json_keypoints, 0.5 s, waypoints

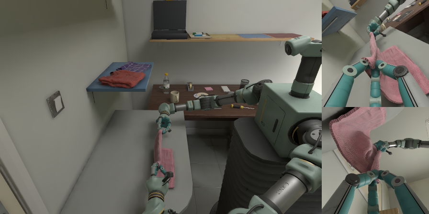R 583 -167 900, 4 100 -9, -59 9 81, 0, tips 0 0 145, 0 10 149, -12 0 149. L 583 97 900, 3 -100 -8, -99 -2 -11, 0, tips 0 7 148, 9 -6 149, -6 -3 149. Base. Camera 521 699 1543, 7 -88 -48, -100 -7 -2
{"right": {"points": [578.0, -286.9, 910.0, 588.8, -168.3, 891.6, 577.1, -166.5, 907.8], "thumb": [0.0, -0.1, 145.1], "index": [0.4, 9.6, 148.5], "middle": [-12.3, -0.4, 148.6]}, "left": {"points": [579.5, 217.0, 910.1, 573.4, 97.2, 899.2, 593.3, 97.7, 901.3], "thumb": [0.0, 7.3, 148.2], "index": [8.5, -6.0, 148.8], "middle": [-5.6, -3.0, 148.8]}, "base": [0.0, 0.0, 0.000]}

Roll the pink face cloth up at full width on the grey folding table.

{"right": {"points": [574.1, -286.7, 911.0, 597.6, -169.3, 884.8, 559.9, -165.1, 916.0], "thumb": [0.0, 17.4, 133.1], "index": [-24.4, -13.7, 125.3], "middle": [19.5, -10.9, 126.8]}, "left": {"points": [575.3, 217.6, 909.7, 560.8, 98.2, 892.2, 597.0, 98.0, 906.4], "thumb": [0.0, -12.3, 136.7], "index": [-16.6, 9.4, 131.2], "middle": [18.0, 10.6, 131.1]}, "base": [0.0, 0.1, 0.000]}
